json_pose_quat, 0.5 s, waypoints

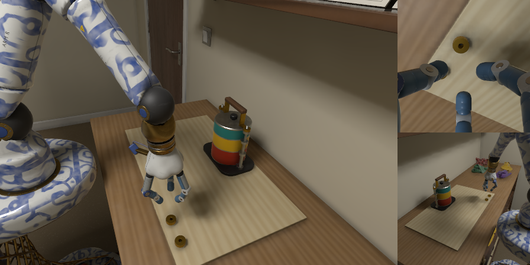R 385 -233 123, 9 -3 -100, 99 9 9, 34, tips 0 -27 146, 20 12 146, -21 12 146. Base. Camera 242 -639 589, 39 74 -54, 90 -44 5
{"arm": {"position": [0.385, -0.233, 0.123], "rotation": [0.042, 0.675, 0.737, 0.020], "gripper": 0.034, "thumb": [0.000, -0.027, 0.146], "index": [0.020, 0.012, 0.146], "middle": [-0.021, 0.012, 0.146]}, "base": [0.000, 0.000, 0.000]}

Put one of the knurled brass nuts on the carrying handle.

{"arm": {"position": [0.386, -0.233, 0.056], "rotation": [0.045, 0.676, 0.735, 0.020], "gripper": 0.037, "index": [0.024, 0.014, 0.147], "middle": [-0.023, 0.013, 0.147]}}
